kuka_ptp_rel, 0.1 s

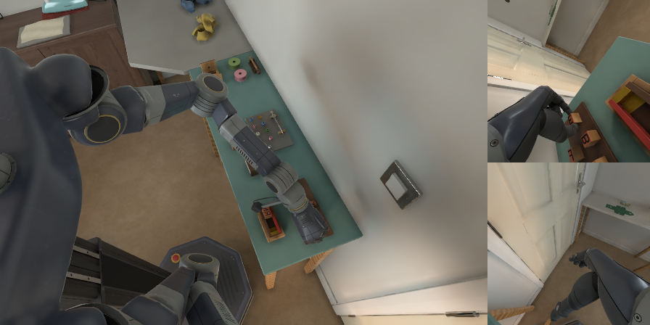R joints -47 27 79 141 -27 -106 33, 345 -328 239, 41 27 -87, 19 -96 -20, 96, tips 15 -12 123, 21 106 124, 4 106 125, -13 107 122, -28 104 102. L joints 21 59 -104 76 61 -28 -35, 494 -60 32, 40 -1 -92, 3 100 0, 9, tips 15 -28 125, 15 -61 126, 6 -43 74, -10 -40 66, -22 -39 59. Torso joints 691. Base. Camera 281 -225 855, 10 49 -86, 94 -32 -8

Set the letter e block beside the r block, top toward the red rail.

L: GRIP(0.0)
L: SET_thumb({thumb_x 0.0, thumb_y -4.7, thumb_z -2.1})
L: SET_index({index_x 0.2, index_y 4.0, index_z -1.6})
